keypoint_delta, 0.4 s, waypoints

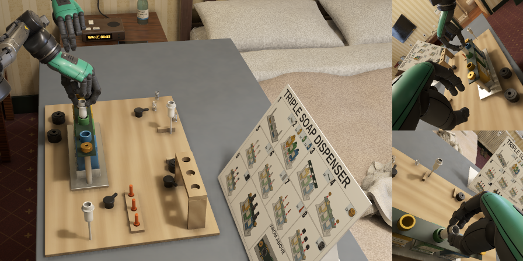R -249 724 1172, 3 100 -3, 100 -3 5, 13, tips 15 33 125, 24 60 125, 6 63 126, -10 41 61, -22 40 55. L -323 698 1415, 18 95 -24, -35 30 89, 28, tips 15 -25 124, 24 -68 125, 7 -68 125, -10 -40 66, -21 -39 60. Base. Camera 902, 2 56 82, 100 -4 0

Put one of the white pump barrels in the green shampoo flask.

R500510500514499501488500500t500506498i500498499m500496498r500499501l500500500 L500500500502499496498501504t500500500i500500500m500500500r500500500l500500500 B500500500
